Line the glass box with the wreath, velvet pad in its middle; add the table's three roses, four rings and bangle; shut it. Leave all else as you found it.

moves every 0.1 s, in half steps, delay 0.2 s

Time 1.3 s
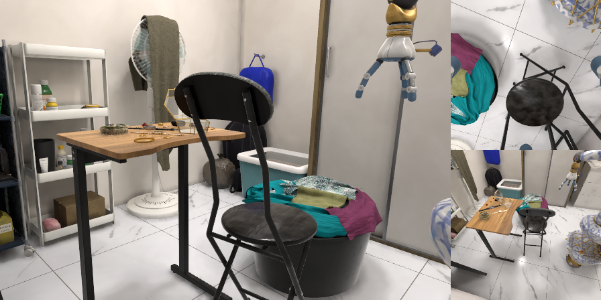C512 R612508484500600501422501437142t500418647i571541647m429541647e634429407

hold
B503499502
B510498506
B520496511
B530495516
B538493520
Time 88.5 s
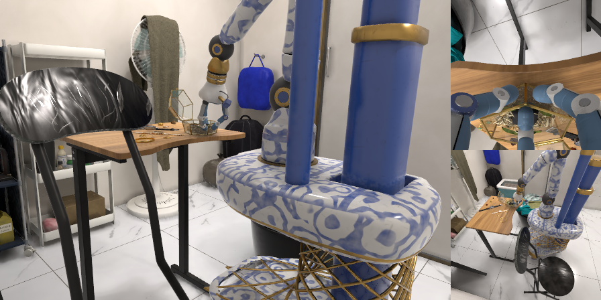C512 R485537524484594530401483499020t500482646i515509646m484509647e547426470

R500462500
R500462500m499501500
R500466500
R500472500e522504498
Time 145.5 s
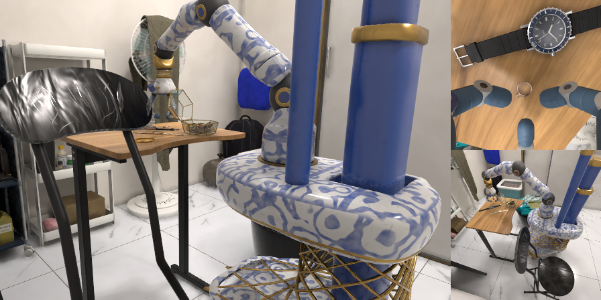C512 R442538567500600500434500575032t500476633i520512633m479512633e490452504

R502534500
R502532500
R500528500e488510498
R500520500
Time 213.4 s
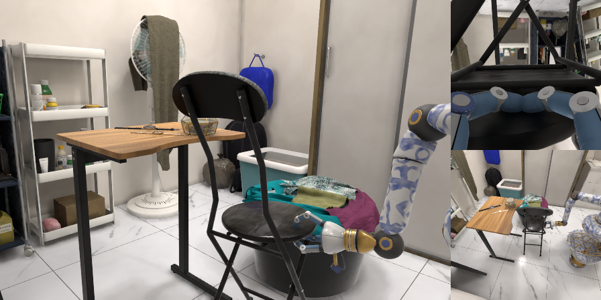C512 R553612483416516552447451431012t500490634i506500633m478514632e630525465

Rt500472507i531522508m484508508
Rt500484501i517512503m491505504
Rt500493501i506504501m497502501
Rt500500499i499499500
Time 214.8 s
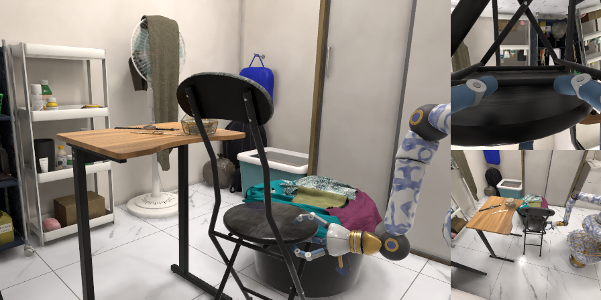C512 R558612479416518552447451431067t500458644i536521644m464521643e632525465

R567470457498500496500t500487502i512507502m489507502
R551442465494500488500t500484501i514508501m486508501
R528422477488500480500t500486500i513507500m487507500
R514412484483500476500
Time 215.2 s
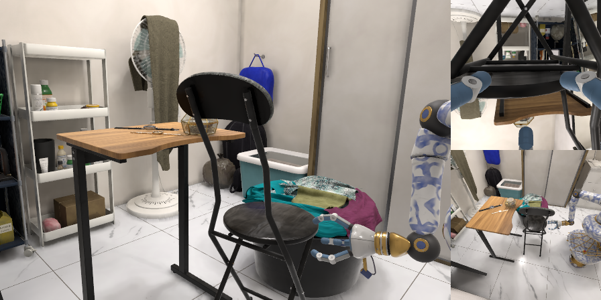C512 R571607471417522552444452432093t500445647i547527647m453527647e638518467

R510420488486498478500e500364486
R510430490488498480500i501501500e504378478
R508440492490500484500
R506452492494500488500
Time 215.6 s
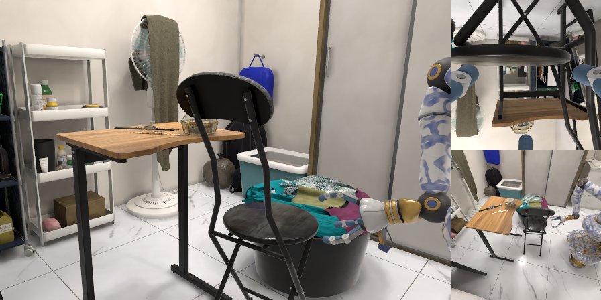C512 R574591468422540548437454437110t500437647i555531647m445531646e639490465

R504462494496500492500
R502478496
hold
hold
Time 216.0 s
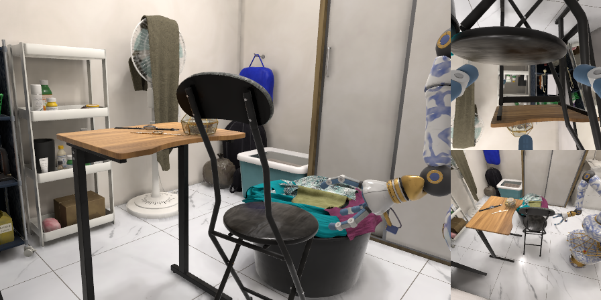C512 R575583467425547547434456439110t500437646i555532647m445531646e638477461

hold
hold
hold
hold
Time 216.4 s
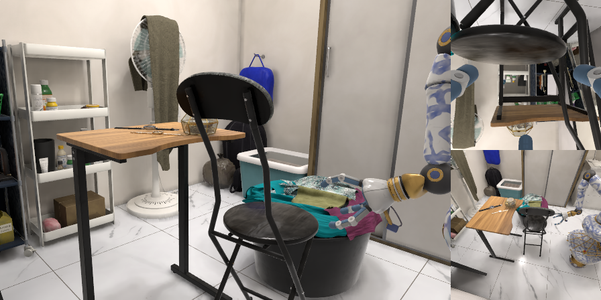C512 R575583467425547547434456439110t500437646i555532647m445531646e638477461

hold
hold
hold
hold
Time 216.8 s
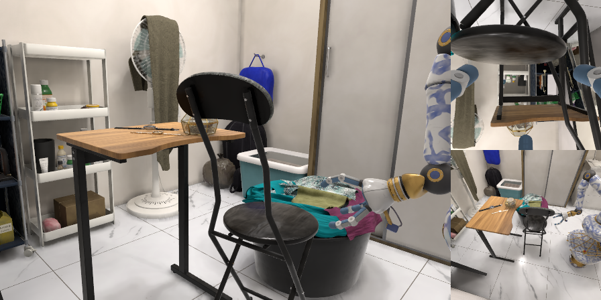C512 R575583467425547547434456439110t500437646i555532647m445531646e638477461

done
